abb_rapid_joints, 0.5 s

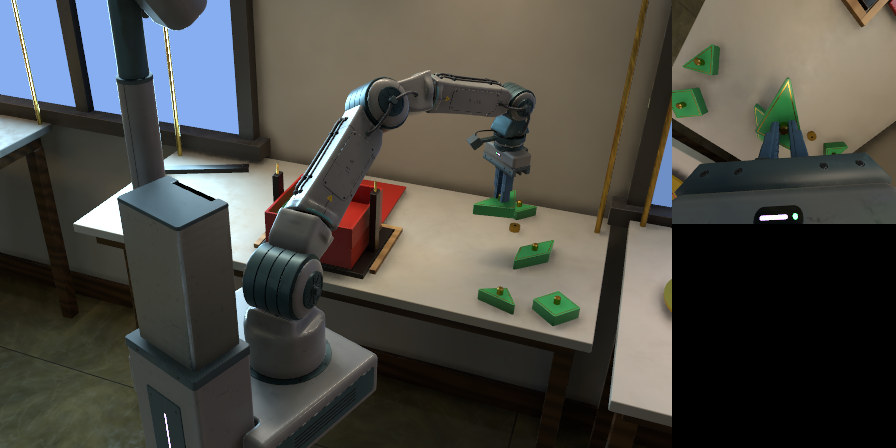R joints -13 53 -41 62 32 76 2, 704 -69 161, 0 0 -100, 43 91 0, 13. Torso joints 419. Base. Camera -670 -735 939, 66 56 -50, 65 -76 0
MoveAbsJ [-13.2,52.5,-40.8,61.8,32.5,75.9,1.9], vmax, fine, tool0;
g_MoveTo 12.8;
Set_torso [419.4];
Set_base [0.0,0.0,0.0];

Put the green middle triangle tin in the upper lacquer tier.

MoveAbsJ [-26.2,44.0,-36.9,66.2,25.5,77.5,-4.4], vmax, fine, tool0;
g_MoveTo 0.0;
